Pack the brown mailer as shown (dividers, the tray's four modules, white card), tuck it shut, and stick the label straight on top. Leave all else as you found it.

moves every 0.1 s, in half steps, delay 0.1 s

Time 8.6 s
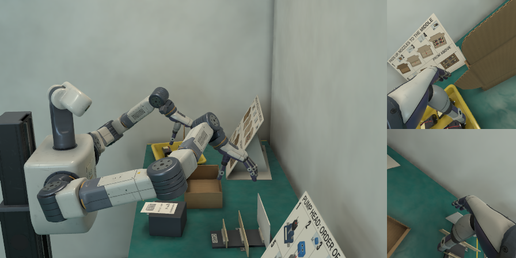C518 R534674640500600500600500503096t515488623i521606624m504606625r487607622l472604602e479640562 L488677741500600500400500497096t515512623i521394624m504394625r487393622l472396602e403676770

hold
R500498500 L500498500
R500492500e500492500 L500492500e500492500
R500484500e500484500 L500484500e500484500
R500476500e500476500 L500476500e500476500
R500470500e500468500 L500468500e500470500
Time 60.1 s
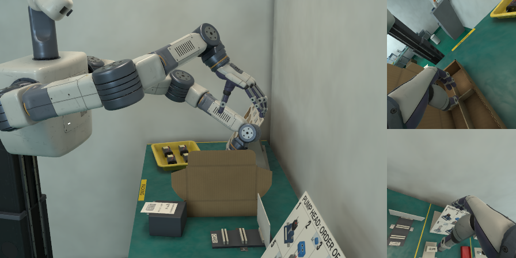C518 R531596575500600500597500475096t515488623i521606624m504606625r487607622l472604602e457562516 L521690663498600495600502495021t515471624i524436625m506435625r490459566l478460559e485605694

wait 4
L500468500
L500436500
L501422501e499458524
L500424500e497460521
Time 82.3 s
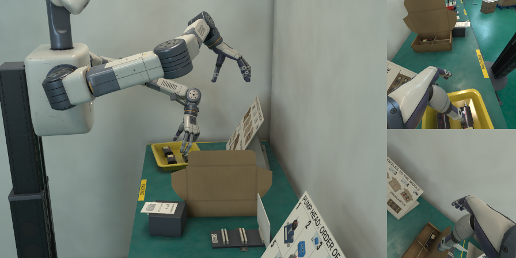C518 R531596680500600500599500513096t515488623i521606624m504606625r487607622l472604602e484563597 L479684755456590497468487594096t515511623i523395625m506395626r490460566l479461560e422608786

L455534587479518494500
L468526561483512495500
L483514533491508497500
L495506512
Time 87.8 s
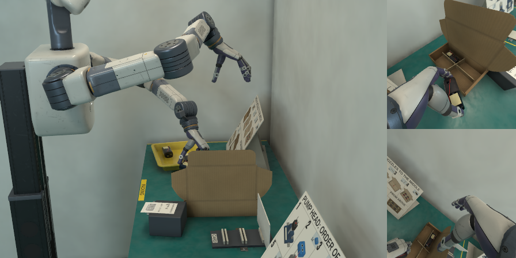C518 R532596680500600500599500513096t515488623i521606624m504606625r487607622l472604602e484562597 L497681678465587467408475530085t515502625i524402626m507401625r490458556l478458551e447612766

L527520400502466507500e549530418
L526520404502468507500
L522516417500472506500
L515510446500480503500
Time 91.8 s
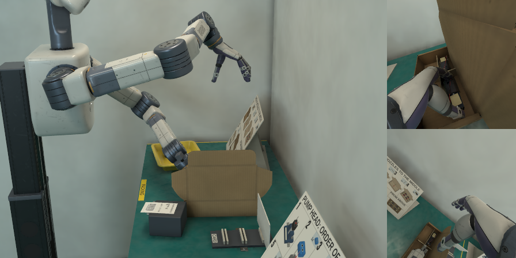C518 R532595680500600500599500513096t515488623i521606624m504606625r487607622l472604602e484562597 L506703651501591458400500497091t516505624i524400625m506399626r490457556l478458551e448635744

L500458500t499501500r500500503
L500452500r500501504l501502505
L503452500t499501500r500502507l501501504
L503468500e512478508
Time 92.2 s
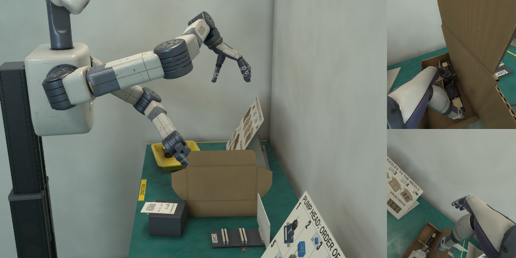C518 R531596680500600500599500513096t515488623i521606624m504606625r487607622l472604602e484562597 L506695651501591458400500497091t515506624i524400625m506400626r490458559l478460552e449632746

L500484500r500501504l501501503e509486505
L500494500r500500502l501501503
Lr500500502
Ll500500502
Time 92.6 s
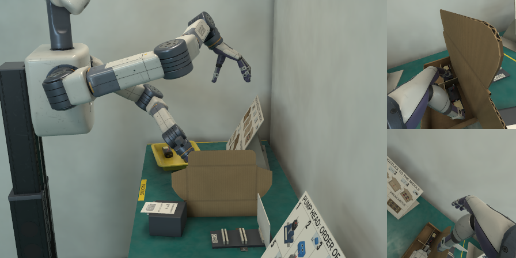C518 R532596680500600500599500513096t515488623i521606624m504606625r487607622l472604602e484563597 L506690651501591458400500497092t515507624i524400625m506400626r490460565l479461558e451630747

hold
hold
L486492547501484501500t500504499i500495499m500495500
L474484593506466503500
L467482612507460501500i500497500m500496500e454496567
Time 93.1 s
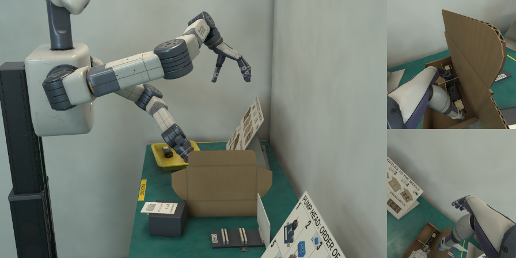C518 R532596679500600500599500513096t515488623i521606624m504606625r487607622l472604602e484563597 L505689658504591459401499488096t515509624i524397625m506397626r490460566l479461559e446630753

L467482612507460501500i500499500e457490561
L469484610507460501500e457488558
L470484606507460504500e455488554
L469488607507460504500e455486551
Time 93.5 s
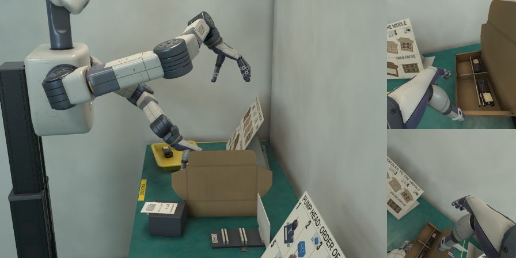C518 R531596680500600500599500513096t515488623i521606624m504606625r487607622l472604602e484562597 L498685682515593467409500459096t515511623i524395625m506395626r490460566l479461559e436628766

L469490610507460504500e454484550
L470492611506460505500e454482547
L470494611506458505500e454480544
L470498611506460505500e452478540
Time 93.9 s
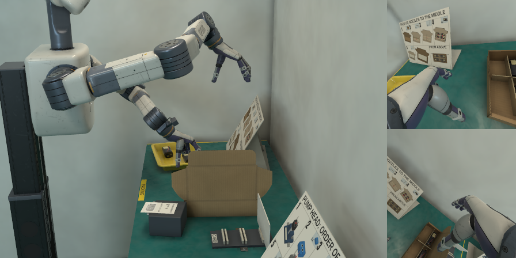C518 R531596680500600500599500513096t515488623i521606624m504606625r487607622l472604602e484563597 L491683707520595476426499433096t515511623i524395625m506395626r490460566l479461559e426624777

L470500609506460505500e453476539
L470500609505460507500e455474534
L470502609505460507500e456470533
L472502610505460507500
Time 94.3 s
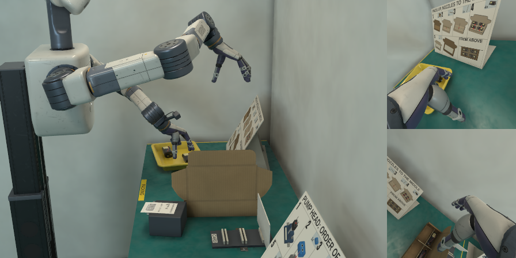C518 R532596680500600500599500513096t515488623i521606624m504606625r487607622l472604602e484562597 L484682731522596486449499414096t515511623i524395625m506395626r490460566l479461559e415618785

L470504611505460507500
L472508610503460506500
L473510609502460507500
L472512610503460508500
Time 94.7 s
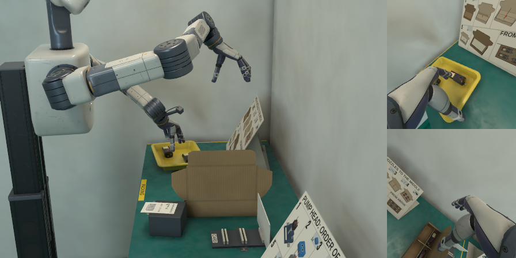C518 R531596680500600500599500513096t515488623i521606624m504606625r487607622l472604602e484562597 L478684756520598495478499402096t515511623i524395625m506395626r490460566l479461559e405612790

L473514606502460507500e476472514
L473516609502460507500
L474516607502462507500
L473518603499462507500
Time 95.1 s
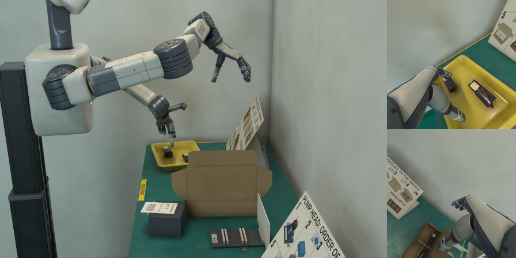C518 R531596680500600500599500513096t515488623i521606624m504606625r487607622l472604602e484562597 L472687777516599500505500400096t515511623i524395625m506395626r490460566l479461559e401607793

L476514590500468506500
L485510560502478504500
L493506529500490503500
L497500509500496500500
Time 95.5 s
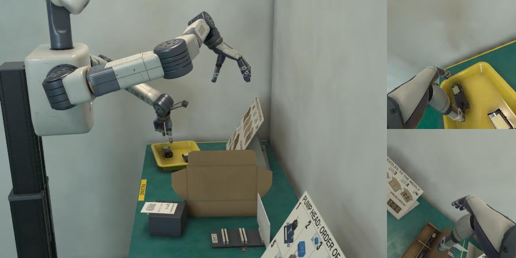C518 R531596680500600500599500513096t515488623i521606624m504606625r487607622l472604602e484562597 L467690797511599503529500404096t515511623i524395625m506395626r490460566l479461559e398605793

hold
L500500500
hold
hold
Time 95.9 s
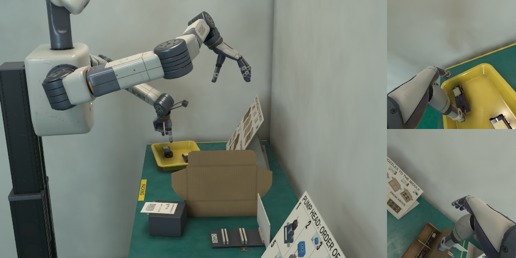C518 R531596680500600500599500513096t515488623i521606624m504606625r487607622l472604602e484562597 L466690798512599504530500405096t515511623i524395625m506395626r490460566l479461559e398605793

hold
hold
L501522496500504500500
L503544494500508500500
L501550496
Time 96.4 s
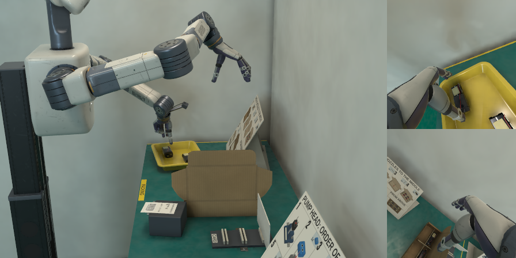C518 R531595680500600500599500513096t515488623i521606624m504606625r487607622l472604602e484562597 L467695797512599503527500404096t515511623i524395625m506395626r490460566l479461559e399608793

L500544497500504500500
L499540499
L499536501
L500522500e511506497
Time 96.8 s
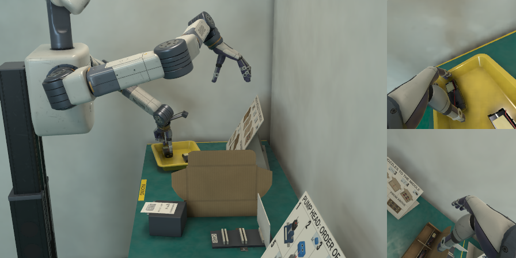C518 R532596680500600500599500513096t515488623i521606624m504606625r487607622l472604602e484562597 L467703797512599503525500403096t515511623i524395625m506395626r490460566l479461559e400611791

hold
hold
hold
Lt500491501i500507501m500505500
Lt500485501i500513501m500511500
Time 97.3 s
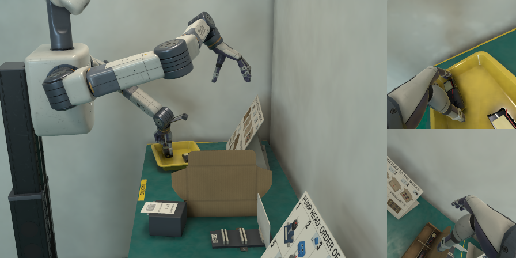C518 R532596680500600500599500513096t515488623i521606624m504606625r487607622l472604602e484563597 L467705797512599503525500403096t515511623i524395625m506395626r490460566l479461559e402612791

Li500513501m500511500
Lt500501500i500499500m500511500
Lt500493502i499501501m500501500
Lt500485502i499505501m500503500r500500497l500499498
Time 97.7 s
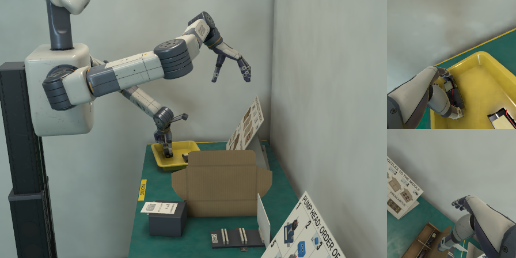C518 R532596680500600500599500513096t515488623i521606624m504606625r487607622l472604602e484563597 L467705797512599503525500403088t515506624i524402626m506403626r490460566l479461559e402612791

Lt501476502i499509501m500504500l501500497
Lt501480501m500507500r500500497l501499497
Lt501482501m500509500r500500497l501499498
Li499510502r500500497l501500498
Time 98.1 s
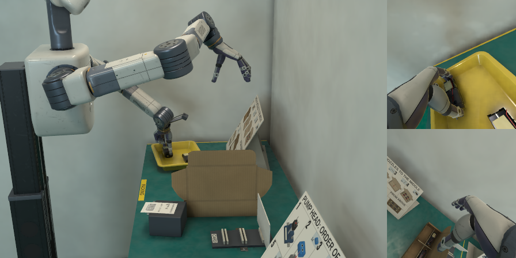C518 R531596680500600500599500513096t515488623i521606624m504606625r487607622l472604602e484563597 L467705797512599503525500403085t515501625i524401625m506401625r490460562l479460556e402612791

Ll500500498
Lr500500497l500500498
hold
Lr500499497l500499498
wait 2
L501470499t500483501i500510501r500499499l500499499
